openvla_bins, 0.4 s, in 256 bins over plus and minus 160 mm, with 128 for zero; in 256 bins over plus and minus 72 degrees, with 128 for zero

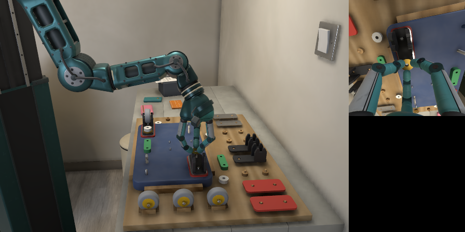R 62 90 871, 0 92 39, -80 -23 55, 17, tips 0 -14 152, 15 9 152, -17 10 152. Base. Camera 1323, -1 -92 -40

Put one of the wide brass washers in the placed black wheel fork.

128 141 133 128 128 128 4 128 128 128 128 128 128 128 128 128 128 128 128
